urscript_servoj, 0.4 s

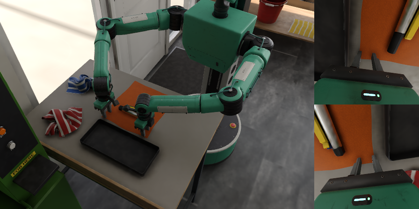R joints 91 40 -101 82 -88 80 -55, 680 -270 819, 0 0 -100, 99 11 0, 33. L joints 91 8 -101 72 -86 80 -20, 653 -33 819, -1 0 -100, -99 -11 1, 32. Torso joints 534. Base. Camera 1279 500 1941, -54 -39 -75, -59 81 0
servoj([1.5858, 0.7044, -1.7599, 1.4306, -1.5426, 1.3912, -0.9574]) # right
rq_move(178) # right
servoj([1.5821, 0.1388, -1.7626, 1.2532, -1.4963, 1.3899, -0.3495]) # left
rq_move(182) # left
set_torso([0.534])
set_base([0.000, 0.000, 0.0000])

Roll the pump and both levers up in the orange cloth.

servoj([1.5769, 0.7009, -1.7617, 1.4235, -1.5467, 1.3823, -0.9594]) # right
servoj([1.5723, 0.1378, -1.7673, 1.2493, -1.5026, 1.3812, -0.3512]) # left
